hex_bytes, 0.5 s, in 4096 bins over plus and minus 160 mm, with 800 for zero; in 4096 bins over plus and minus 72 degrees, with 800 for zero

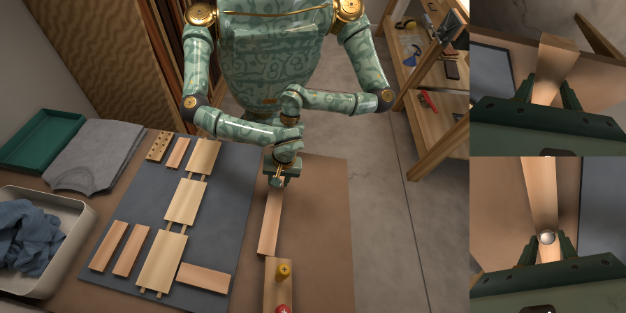R 122 698 409, -1 100 0, -99 -1 13, 40. L 162 728 564, -9 93 -35, 97 0 -25, 50. Base. Camera 1569, -3 80 60, 100 3 0

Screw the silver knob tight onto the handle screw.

7FF8047FB7FF802176A3E800800800800800800A40800800800
